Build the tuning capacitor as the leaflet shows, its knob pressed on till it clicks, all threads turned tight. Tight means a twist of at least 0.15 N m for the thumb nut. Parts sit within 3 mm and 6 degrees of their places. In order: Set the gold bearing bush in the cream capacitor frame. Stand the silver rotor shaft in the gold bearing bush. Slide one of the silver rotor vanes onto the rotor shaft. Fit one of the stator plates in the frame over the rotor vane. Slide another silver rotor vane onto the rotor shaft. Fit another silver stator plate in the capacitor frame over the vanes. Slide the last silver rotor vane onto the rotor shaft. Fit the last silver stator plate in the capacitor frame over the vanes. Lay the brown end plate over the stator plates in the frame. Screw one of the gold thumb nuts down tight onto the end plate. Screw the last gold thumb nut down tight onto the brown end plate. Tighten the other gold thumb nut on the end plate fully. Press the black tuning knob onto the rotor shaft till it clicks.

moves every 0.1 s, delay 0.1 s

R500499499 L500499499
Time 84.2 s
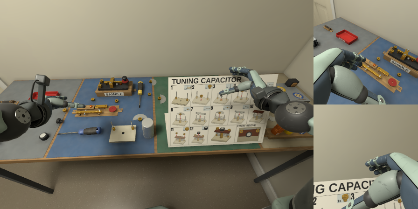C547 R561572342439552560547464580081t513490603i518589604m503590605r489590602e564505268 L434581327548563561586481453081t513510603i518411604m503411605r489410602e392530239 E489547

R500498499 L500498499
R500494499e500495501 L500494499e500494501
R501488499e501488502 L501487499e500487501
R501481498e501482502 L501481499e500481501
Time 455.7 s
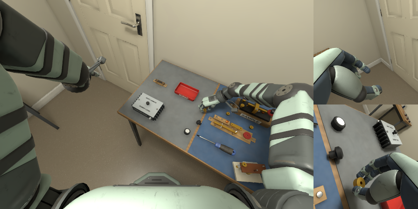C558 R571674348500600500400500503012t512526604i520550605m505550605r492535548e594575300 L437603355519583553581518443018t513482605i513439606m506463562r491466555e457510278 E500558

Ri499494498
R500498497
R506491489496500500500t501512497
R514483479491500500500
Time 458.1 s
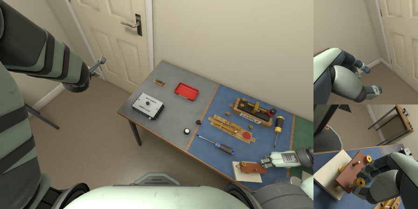C558 R621661273501600500400501508012t512526604i520550605m505550605r492536547e622548258 L437603355519583553581518443018t513482605i513439606m506463562r491466555e457510279 E500558

hold
hold
R499501498501500502500
R500504498501500504500
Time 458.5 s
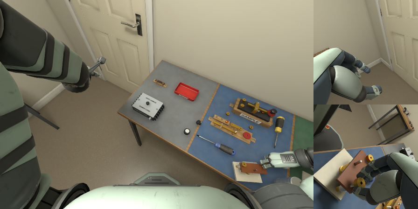C558 R621662273500600501400500508012t511526604i520550605m505550605r492536547e623549258 L437603355519583553581518443018t513482605i513439606m506463562r491466555e457510279 E500558

R499505499501500503500
R499504499
R498503499
R499502499
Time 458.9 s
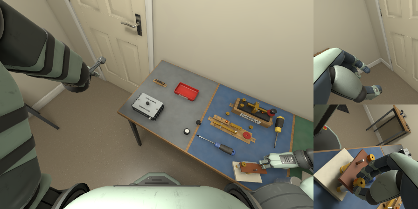C558 R621664273498600502400498508012t511526604i520550605m505550605r492536547e624552257 L437603355519583553581518443018t513482605i513439606m506463562r491466555e457510279 E500558

R499501499
hold
hold
R500501499
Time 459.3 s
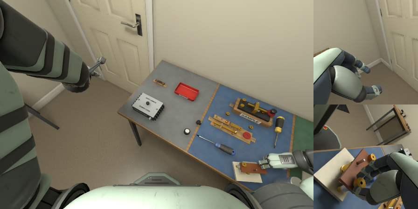C558 R621664273498600502400498508012t511526603i520550605m505550605r492536547e624552257 L437603355519583553581518443018t513482605i513439606m506463562r491466555e457510279 E500558

R500502499
R499503499
R499502499t502512497i499492497m500493497
hold
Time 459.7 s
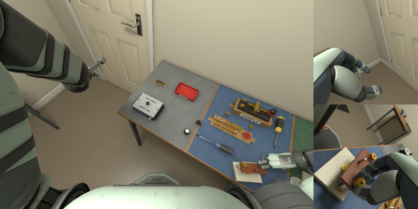C558 R621665273498600502400498508012t511526604i520550605m505550605r492536547e625553257 L437603355519583553581518443018t513482605i513439606m506463562r491466555e457510279 E500558

hold
hold
R499500499500508501500
R499500499500518501500
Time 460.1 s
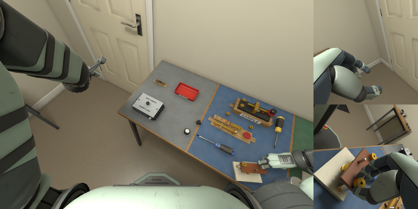C558 R621665273497600501401497511012t511526604i520550605m505550605r492536547e625553256 L437603355519583553581518443018t513482605i513439606m506463562r491466555e457510279 E500558

R499500498500534500500e504499481
R498500498499547500500e502499489
R498500499499555501500e501501495
R498499499499557502500t504513496
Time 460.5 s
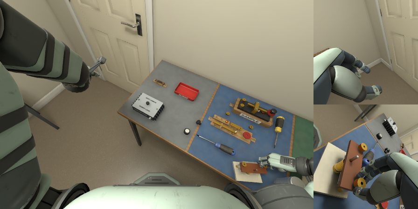C558 R621665273498600502424498565011t510526604i520549605m505550605r492536547e626553251 L437603355519583553581518443018t513482605i513439606m506463562r491466555e457510279 E500558

R498499500499559502500e501502496
R498500500499558502500
R498499499499558501500
R497499500500558501500e501503500
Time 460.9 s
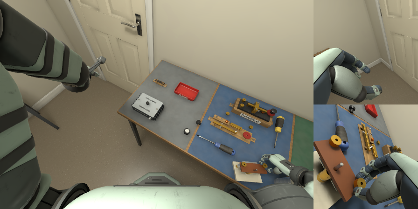C558 R621665274498600501485499599011t510525604i520549605m505550605r492536547e626553250 L437603355519583553581518443018t513482605i513439606m506463562r491466555e457510279 E500558

R498500500500558501500
R498500500499555502500t505514496
R497499500499545501500
R497499500500532501500
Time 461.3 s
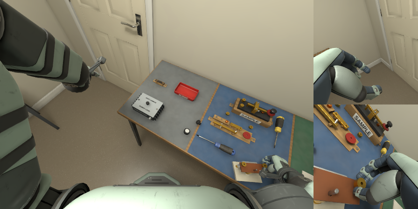C558 R621665274497600501560501580011t511525604i520549605m505550605r492536547e626553250 L437603355519583553581518443018t513482605i513439606m506463562r491466555e457510279 E500558

R497500500500526501500
R498500500500524501500e496494512
R497500500500523501500e495495516
R497500500499521501500e495500517
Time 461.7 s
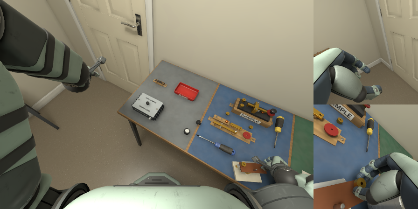C558 R621665274497600502587502550011t511526604i520549605m505550605r492536547e624551255 L437603355519583553581518443018t513482605i513439606m506463562r491466555e457510280 E500558

R497500500499520501500e498507513
R498500500500519500500e501515511
R498499500500519500500e501518512
R499499500500519500500e499517515
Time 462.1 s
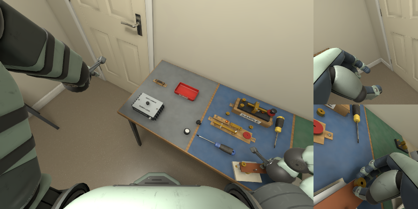C558 R621665274497600502597502525011t511526604i520550605m505550605r492536547e624555260 L437603355519583553581518443018t513482605i513439606m506463562r491466555e457510279 E500558

R499499500500522500500e494514524
R499499500500530500500
R499500501499538501500
R500500501499544501500
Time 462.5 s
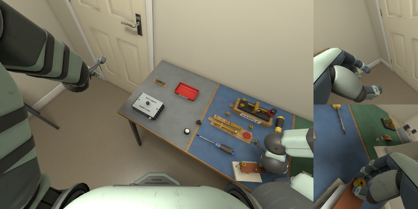C558 R621665274497600501599503485011t512526604i520549605m505550605r492536547e621559270 L437603355519583553581518443018t513482605i513439606m506463562r491466555e457510279 E500558

R500499500499551501500
R500499500499556501500
R500500500499558501500t505514496e497500505
R500500500499547501500
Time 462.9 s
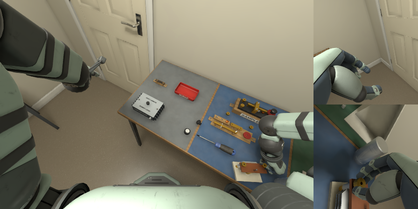C558 R622665273498600501562503421012t512525604i520549605m505550605r492536547e619559274 L437603355519583553581518443018t513482605i513439606m506463562r491466555e458510279 E500558

R500499500500525500500e498499503
hold
R500499500501502500500
hold
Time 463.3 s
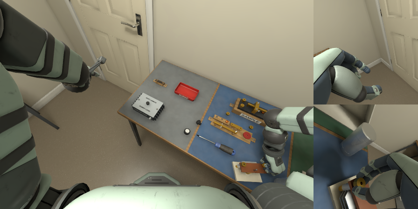C558 R621665273498600502543502410012t513525604i520549605m505550605r492536547e619559274 L437603355519583553581518443018t513482605i513439606m506463562r491466555e458510279 E500558

hold
R500498500500499500500t502508498i499496499m500497499
R500496500500498500500t500501500i500499500m500499500
R500496500500497500500t500499500i500501500m500501500
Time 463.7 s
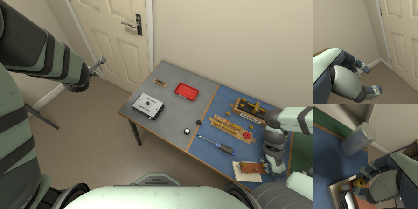C558 R621665273497600502543503410013t512525604i520550605m505550606r492536547e619559273 L437603355519583553581518443018t513482605i513439606m506463562r491466555e457510279 E500558

R499495500500492500500
R499496500501474499500t500500499i500501499m500501499
R499498500502455499500t500499500i500501500
R498499499502445499500t500496500i500504500m500504499e497497503
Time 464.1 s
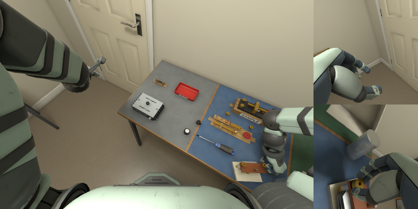C558 R621664274497600502572503431016t512523604i520551605m505552605r492536547e617556275 L437603355519583553581518443018t513482605i513439606m506463562r491466555e457510279 E500558

R498499499501445498500t500493500i500507501m500509500r500499504
R499499499501451498500t500495500i500507500m500508500r500498505
R499499500502458499500t500499500m500504500r500498505
R499500499502462500500r500499505e511491475
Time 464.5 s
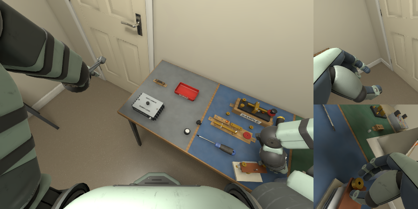C558 R621664274497600501600503494029t512518604i520558605m505560605r492534552e619555271 L437603355519583553581518443018t513482605i513439606m506463562r491466555e457510278 E500558

R499499499501469499500
R499498499500476499500
R498499499500480500500
R499500499501481500500
